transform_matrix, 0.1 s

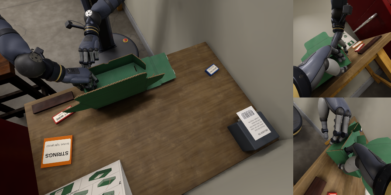R 599 -255 45, 22 0 -97, -2 100 0, 13, tips 12 32 125, 23 60 125, 6 59 123, -10 43 53, -23 42 50. L 511 -221 53, 59 -31 -74, -66 35 -67, 21, tips 15 -29 124, 23 -64 126, 6 -65 125, -10 -41 66, -21 -39 59. Base. Camera 957 -207 631, -32 23 -92, 48 87 5
right matrix: -0.974 -0.016 0.225 0.599 -0.016 1.000 0.005 -0.255 -0.225 0.001 -0.974 0.045; gripper: 0.013; thumb: 0.012 0.032 0.125; index: 0.023 0.060 0.125; middle: 0.006 0.059 0.123; ring: -0.010 0.043 0.053; little: -0.023 0.042 0.050
left matrix: -0.466 -0.658 0.592 0.511 -0.885 0.347 -0.311 -0.221 -0.001 -0.668 -0.744 0.053; gripper: 0.021; thumb: 0.015 -0.029 0.124; index: 0.023 -0.064 0.126; middle: 0.006 -0.065 0.125; ring: -0.010 -0.041 0.066; little: -0.021 -0.039 0.059
base: 0.000 0.000 0.000

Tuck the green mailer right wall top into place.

right matrix: -0.974 -0.017 0.225 0.598 -0.016 1.000 0.008 -0.255 -0.225 0.004 -0.974 0.044; gripper: 0.000; thumb: 0.010 0.039 0.122; index: 0.023 0.057 0.124; middle: 0.007 0.059 0.123; ring: -0.010 0.043 0.052; little: -0.022 0.042 0.051
left middle: 0.006 -0.065 0.126; little: -0.021 -0.039 0.060
